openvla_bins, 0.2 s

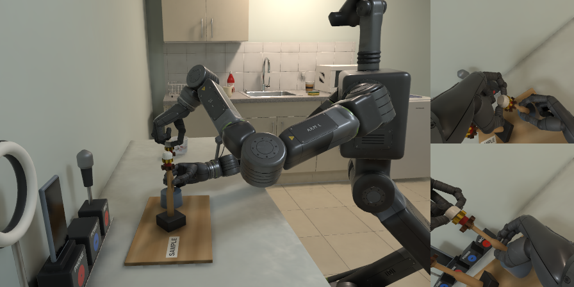R -136 114 943, -47 33 -82, -88 -12 46, 12, tips 15 32 124, 25 58 126, 5 59 125, -10 43 56, -22 42 51. L -139 11 907, 0 96 27, 100 -1 4, 4, tips 6 -33 107, 28 -60 108, 6 -45 70, -10 -41 62, -22 -41 56. Base. Camera 453, -1 -96 -27

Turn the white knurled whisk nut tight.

128 128 128 128 128 128 0 128 128 128 128 128 128 128 128 128 128 128 128 128 128 128 128 128 128 128 128 128 18 125 133 129 131 124 129 128 128 128 128 128 128 128 128 128 128 128 128
